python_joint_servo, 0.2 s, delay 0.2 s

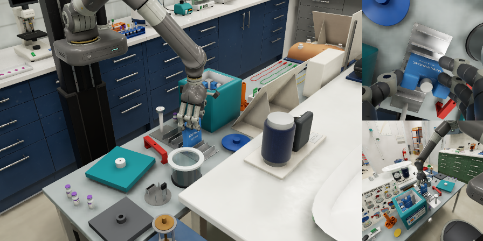R joints 2 56 31 97 -54 45 106, 590 203 146, 0 0 -100, 40 -92 0, 58, tips 0 -45 175, 30 35 176, 0 37 176, -30 57 178. Torso joints 918. Camera 1503 -564 868, -68 52 -52, 62 78 -4
arm.servo_j([0.036, 0.984, 0.536, 1.691, -0.949, 0.792, 1.855])
arm.gripper.move(0.058)
arm.move_thumb(0.000, -0.045, 0.175)
arm.move_index(0.030, 0.035, 0.176)
arm.move_middle(0.000, 0.037, 0.176)
arm.move_ring(-0.030, 0.057, 0.178)
torso.move(0.918)

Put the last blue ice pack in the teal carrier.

arm.servo_j([0.062, 0.929, 0.566, 1.711, -0.919, 0.831, 1.804])
arm.gripper.move(0.054)
arm.move_thumb(0.000, -0.041, 0.175)
arm.move_index(0.030, 0.039, 0.178)
arm.move_middle(0.000, 0.040, 0.178)
arm.move_ring(-0.030, 0.041, 0.178)
